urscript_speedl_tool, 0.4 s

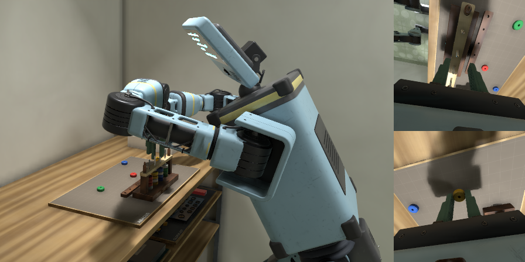R -134 513 1458, 0 100 0, 94 0 -35, 24. L -123 424 1257, 0 100 1, -94 -1 35, 38. Base. Camera 573, 1 26 96, 100 -5 0

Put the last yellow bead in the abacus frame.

speedl(in_tool([-0.097, 0.070, -0.150, 0.00, 0.00, 0.00]), a=5) # right
rq_move(255) # right
speedl(in_tool([0.104, 0.155, -0.009, 0.00, 0.00, 0.00]), a=5) # left
rq_move(167) # left
set_base([0.000, 0.000, 0.000])
